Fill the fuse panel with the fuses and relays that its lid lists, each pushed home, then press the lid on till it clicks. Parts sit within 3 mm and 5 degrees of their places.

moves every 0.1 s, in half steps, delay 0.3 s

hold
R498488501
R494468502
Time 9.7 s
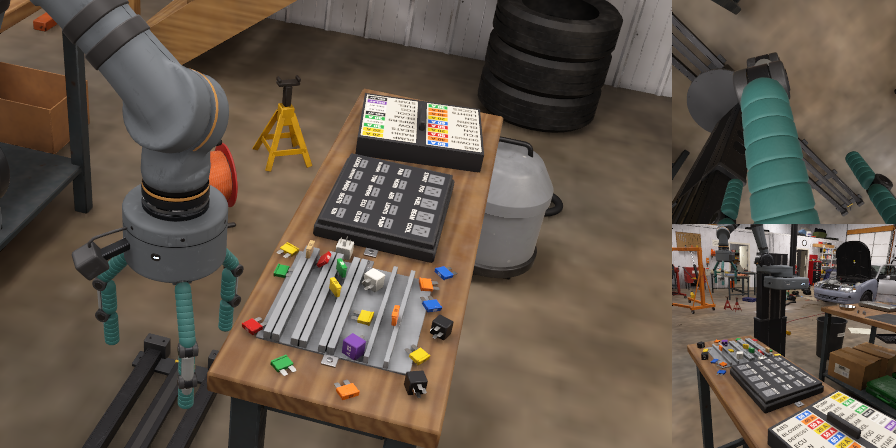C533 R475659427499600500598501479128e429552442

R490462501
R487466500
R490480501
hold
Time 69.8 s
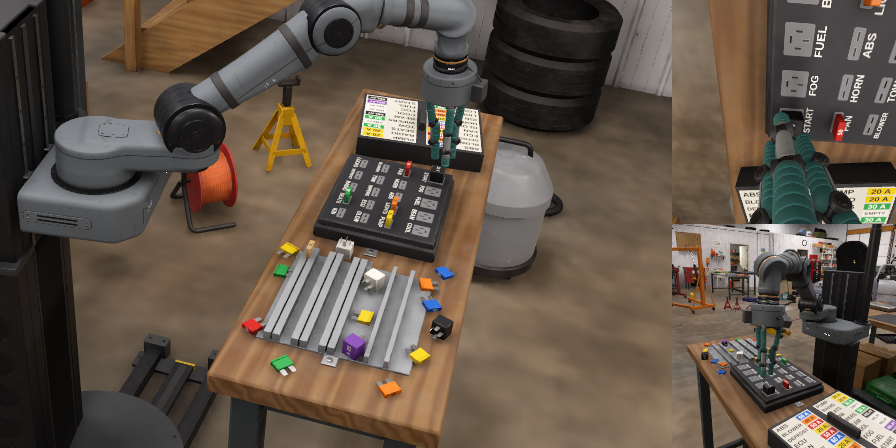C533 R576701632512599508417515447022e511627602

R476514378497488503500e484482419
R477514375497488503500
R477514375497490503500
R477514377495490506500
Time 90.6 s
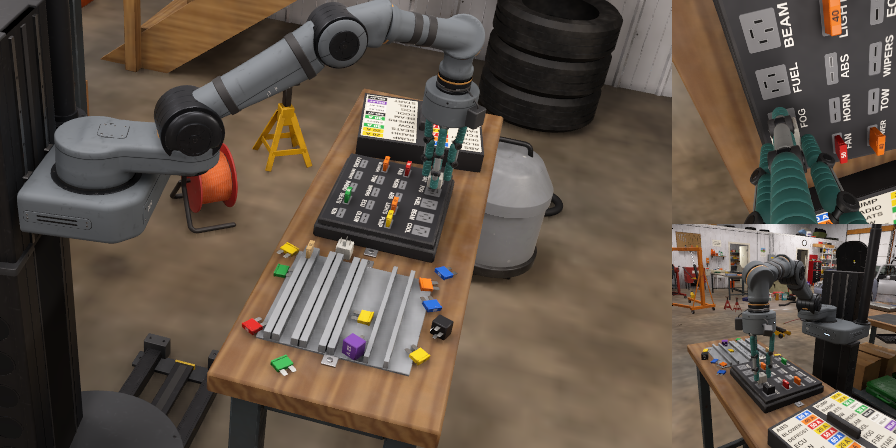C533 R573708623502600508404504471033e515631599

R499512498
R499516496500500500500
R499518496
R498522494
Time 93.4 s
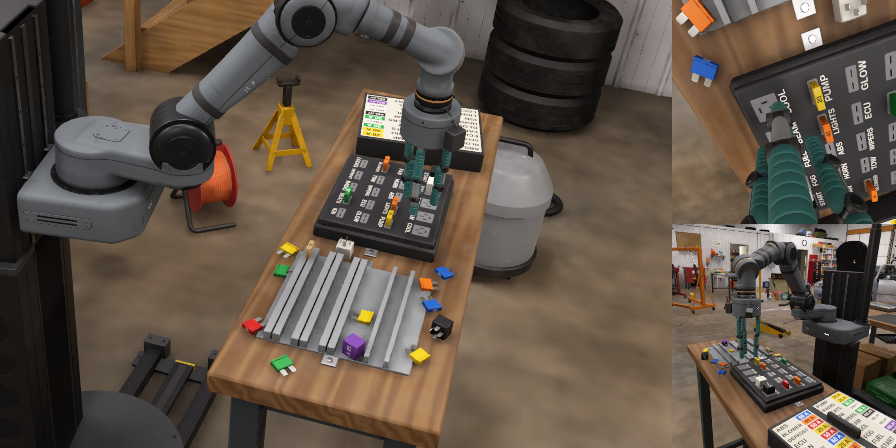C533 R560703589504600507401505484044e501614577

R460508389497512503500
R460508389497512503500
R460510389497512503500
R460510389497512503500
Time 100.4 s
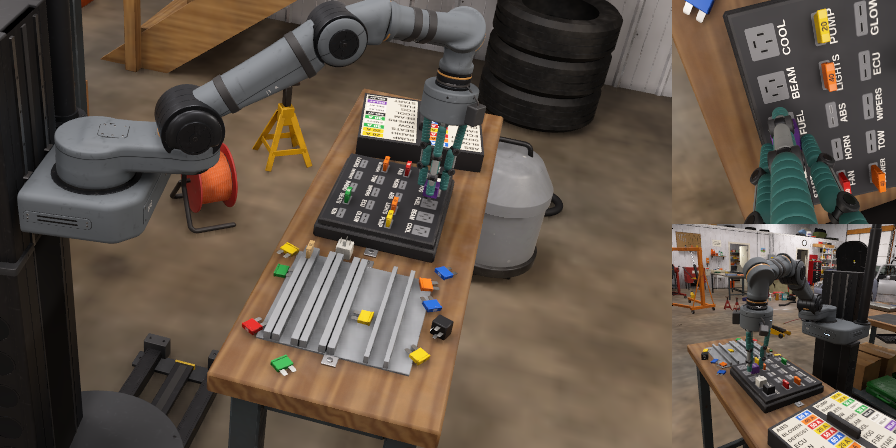C533 R569705611497599490404494472033e515631600

hold
hold
hold
R501500498
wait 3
R501502502502500501500
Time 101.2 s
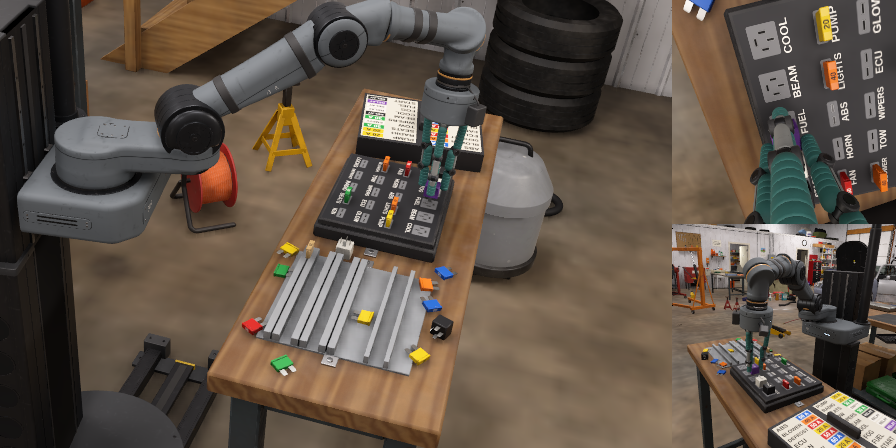C533 R570705611497599490404495472033e515631600

R499504502508500500500
R499508502510500499500
R500508500508500498500
R500510500
R500510500
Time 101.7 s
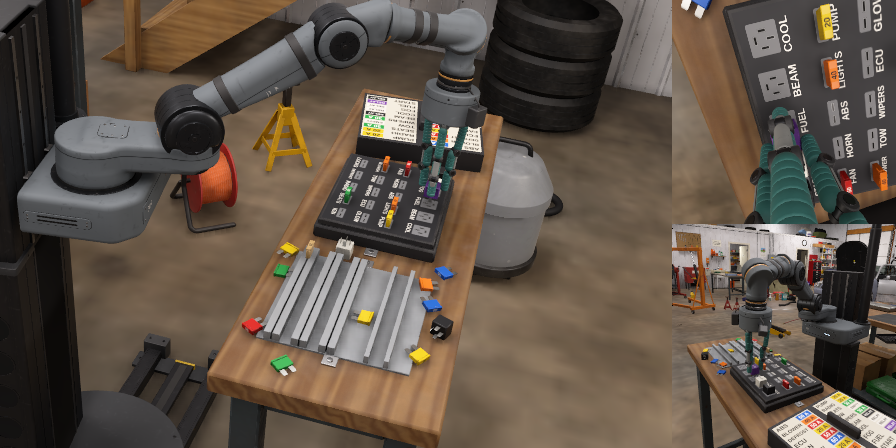C533 R570706611497600493404495472033e515631599

R498512501
R500512500
R499510498
R499514498
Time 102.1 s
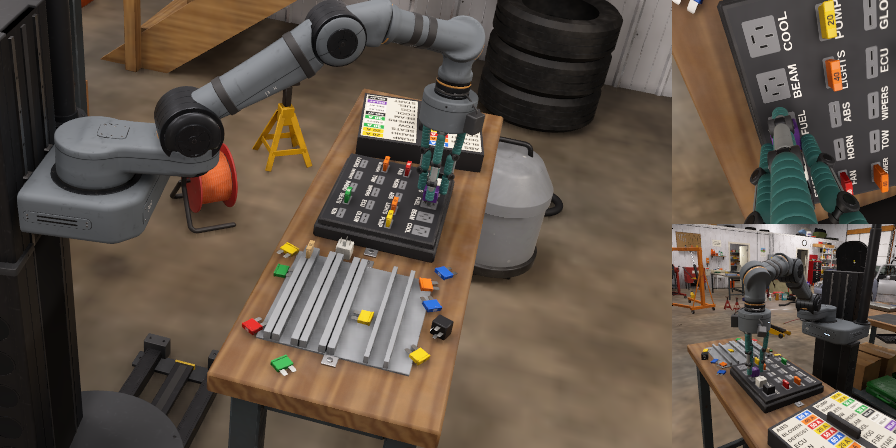C533 R570708611498600496404497472033e515629597

R499516496
R499518496
R498522494
R498526494
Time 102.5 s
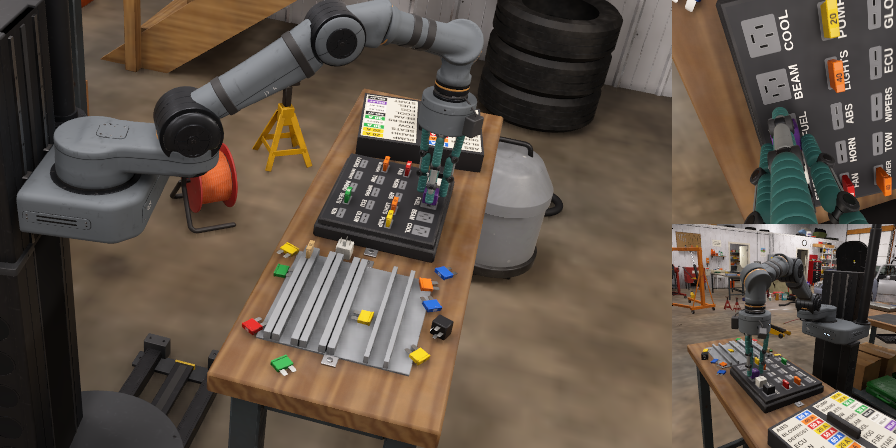C533 R570710611499600496404498472033e514629597

R498530492
R498530492
R498528492
hold
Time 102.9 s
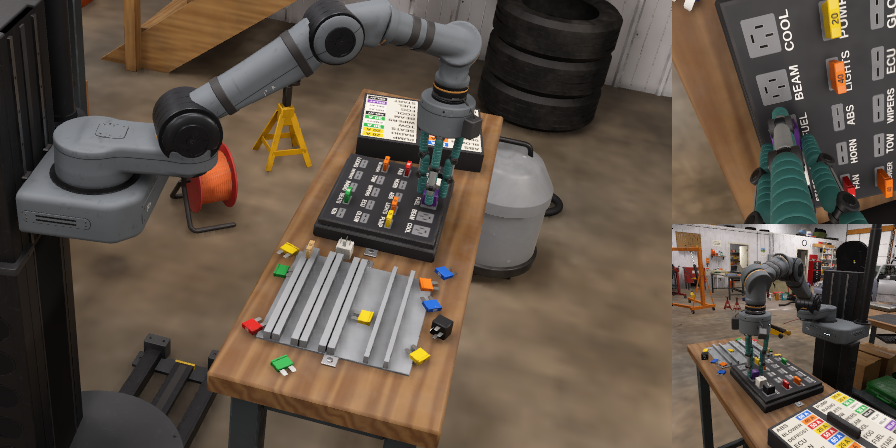C533 R570710611500600497404499472033e514629596

hold
R499514496497500503500
R500504500499500502510
R500502500500500500507
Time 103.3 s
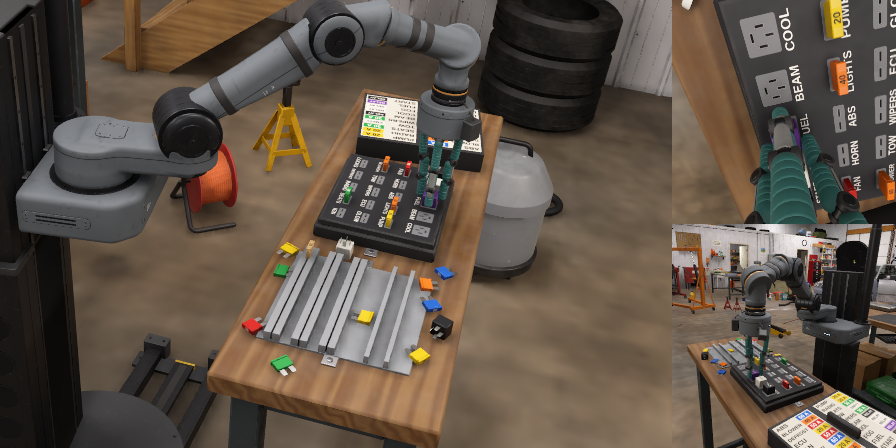C533 R570711611500600497404499471033e514629596

R500500500500500500500
hold
R500496500
R500480500
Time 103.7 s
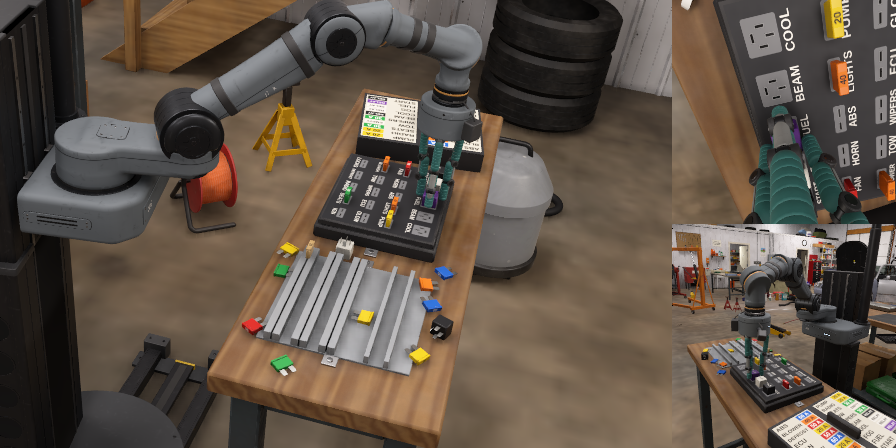C533 R570711611499600497404499472036e514628596

R500462494500494500504
R500458465500464500500
R501466433499434502500
R502482411499418504500
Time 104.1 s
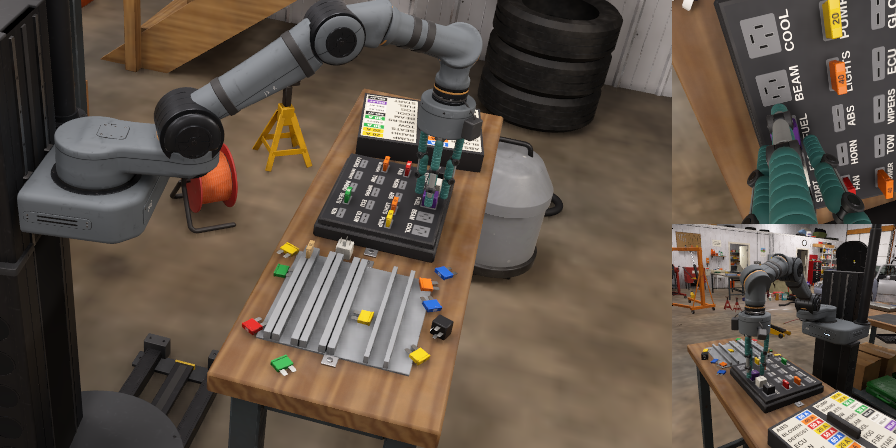C533 R570711611499600497404499472040e514628596

R503500407501412504500
R504510409501410502500
R503512407501408502500
R501514408501408502500
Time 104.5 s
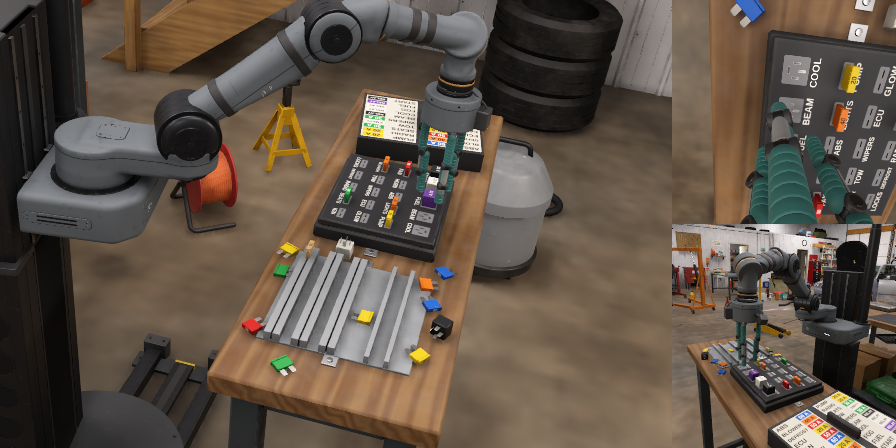C533 R570702599500600497424498435044e512625588

R503514407499408502500
R504514409499408502500
R504514409501410502500
R504514409501410502500
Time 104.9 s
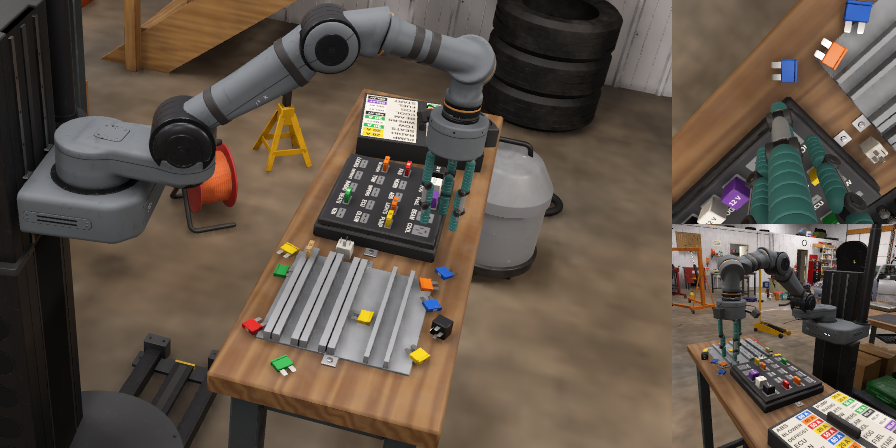C533 R570705579500600498482498402044e512624575

R503512407501408502500
R504514409501408502500
R502518410500410500500
R503522413500414500500
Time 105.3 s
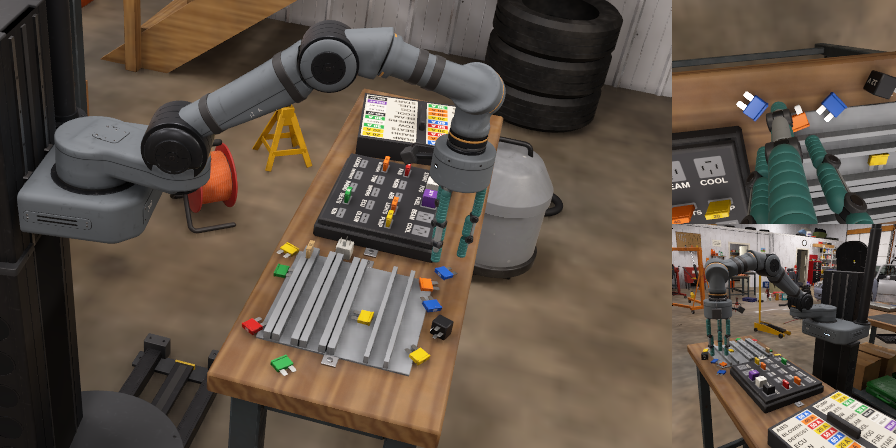C533 R571708559500600499549499413044e513626562

R503524420500420500500
R502526445500444500500
R502522472500470500500
R502512491498486501500
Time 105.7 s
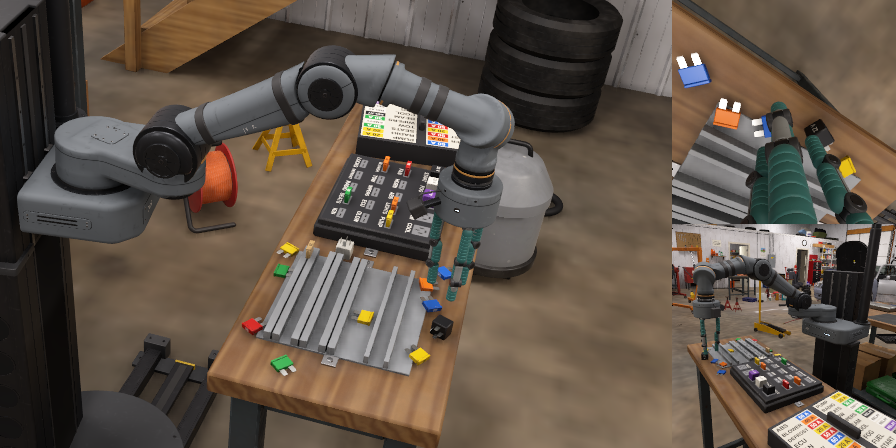C533 R571711541500600500589500455044e514632550

hold
hold
hold
R502512499500502500500
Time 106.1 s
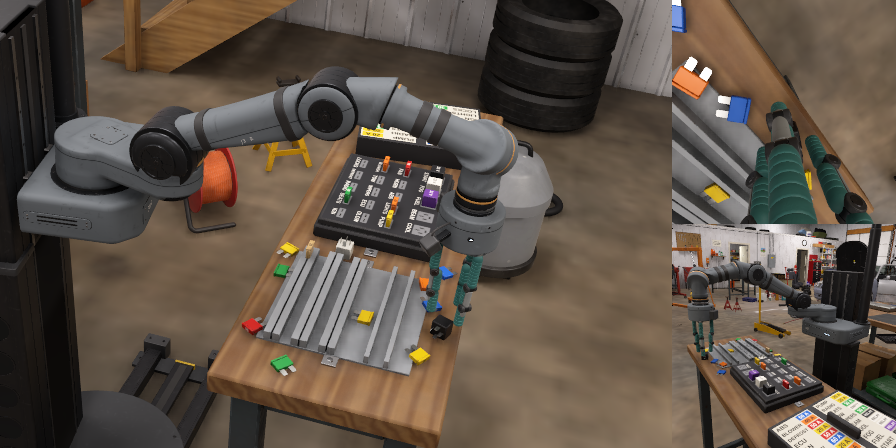C533 R572716531499600500600501490044e515636545

R502524499
R501526498
R500520500
R500512500
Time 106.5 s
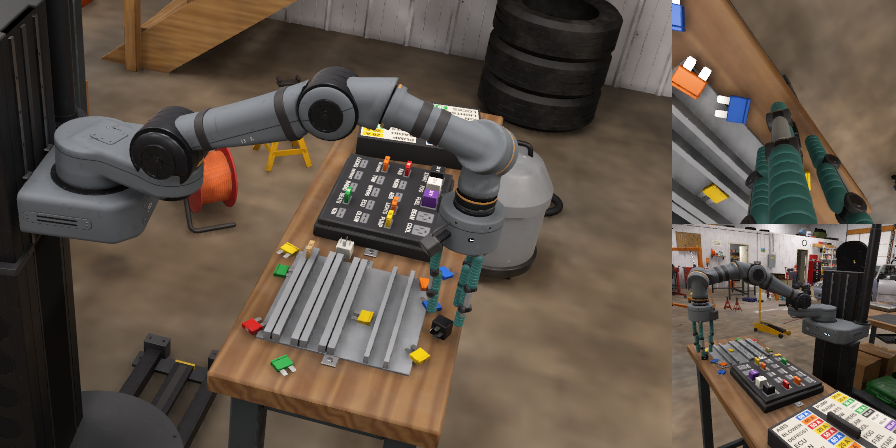C533 R572717531499600500600501490044e515637545

hold
hold
R500498500499500498487
hold
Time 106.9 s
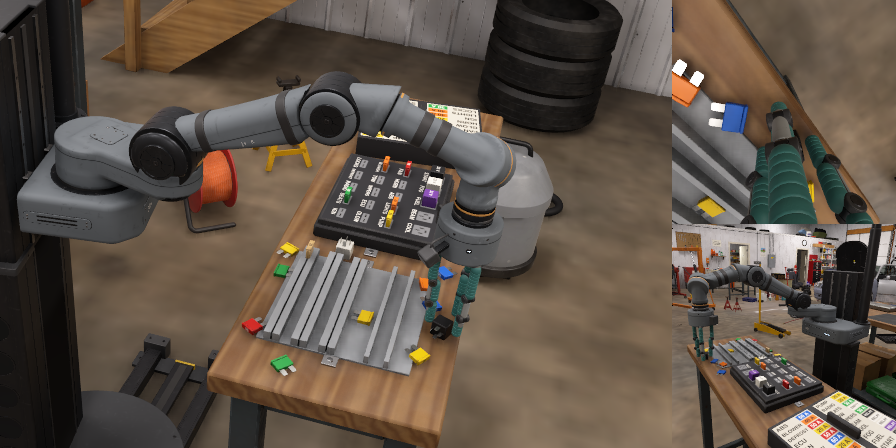C533 R572721531499600500599501490044e516638544

hold
hold
hold
hold
